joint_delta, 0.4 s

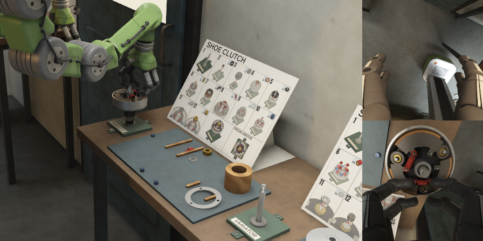R joints -26 18 41 48 137 135 46, 536 59 117, -5 12 -99, -36 92 13, 28, tips 19 -22 131, 18 21 131, -18 16 129, -18 -16 129. L joints 34 -11 78 47 62 -150 138, 442 438 168, 0 0 -100, 34 -94 0, 126, tips 18 74 147, 18 -74 147, -18 -74 147, -18 74 147. Torso joints 793. Base. Camera -272 -1279 762, 54 72 -43, 82 -57 5

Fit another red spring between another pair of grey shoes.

R466503506485426498514485t500504498i500494498m500500500r500500500 L500499501500500500501500 B500500500
